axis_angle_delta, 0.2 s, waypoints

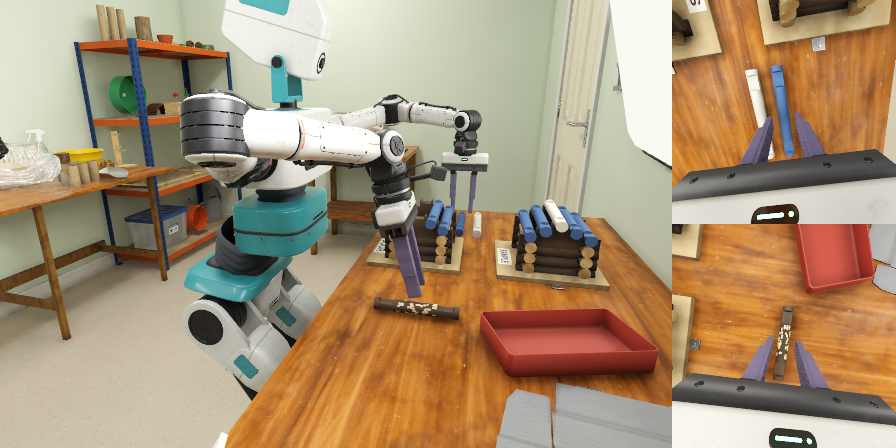R 418 -271 60, 26 0 -97, -3 -100 -1, 40. L 491 307 59, 0 0 -100, -100 3 0, 40. Base. Camera 489 -1011 404, -28 92 -29, 96 28 -2

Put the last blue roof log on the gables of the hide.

right position: 0.0 0.0 0.0; rotation: -0.47 0.59 -0.65 0.1
left position: 0.1 0.0 -0.4; rotation: -0.85 -0.53 -0.03 0.1
base: 0.0 0.0 0.0
